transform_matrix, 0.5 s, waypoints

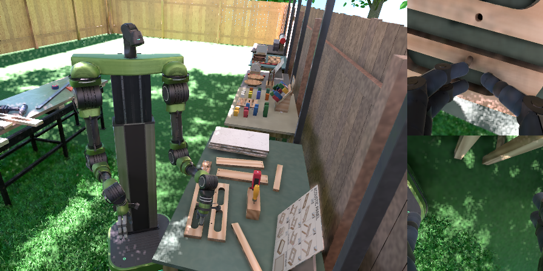R 423 -93 806, 33 9 -94, 92 -27 30, 126, tips 0 -75 146, 12 74 147, -12 74 147. L 476 272 829, -25 -5 -97, 93 -30 -23, 14, tips 0 15 145, 12 -16 146, -12 -14 146. Base. Camera 1468 -78 1867, -84 29 -46, 30 95 6
right matrix: 0.229 0.915 0.331 0.423 0.957 -0.274 0.094 -0.093 0.177 0.296 -0.939 0.806; gripper: 0.126; thumb: 0.000 -0.075 0.146; index: 0.012 0.074 0.147; middle: -0.012 0.074 0.147
left matrix: 0.278 0.927 -0.251 0.476 0.953 -0.299 -0.050 0.272 -0.121 -0.226 -0.967 0.829; gripper: 0.014; thumb: 0.000 0.015 0.145; index: 0.012 -0.016 0.146; middle: -0.012 -0.014 0.146
base: 0.000 0.000 0.000

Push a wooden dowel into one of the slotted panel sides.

left matrix: 0.279 0.927 -0.252 0.473 0.952 -0.301 -0.055 0.270 -0.127 -0.225 -0.966 0.809; gripper: 0.013; thumb: 0.000 0.015 0.146; index: 0.012 -0.013 0.147; middle: -0.012 -0.015 0.147
